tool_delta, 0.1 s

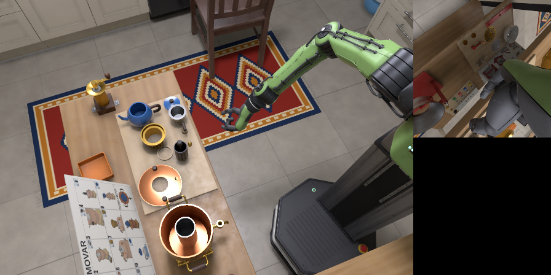R 56 1203 682, -82 48 31, 0 54 -84, 25, tips 15 19 124, 15 74 126, 6 44 74, -10 40 66. Camera 1249, -1 89 45, 100 1 0

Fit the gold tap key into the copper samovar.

R474505507493500517501t500500500i500500500m500500500r500500499
